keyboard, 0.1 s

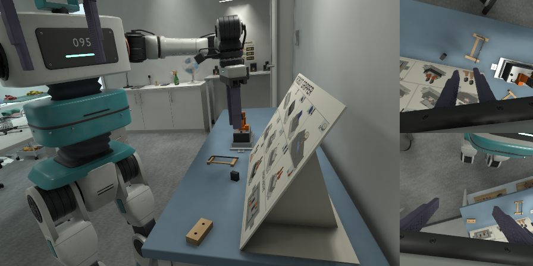R -261 -11 492, 0 100 0, 62 0 78, 128. L 84 208 683, 1 100 0, -11 0 99, 33. Base. Camera 351, -3 32 95, 99 10 0

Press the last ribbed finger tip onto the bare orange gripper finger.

L> a3 f7 s15 e7
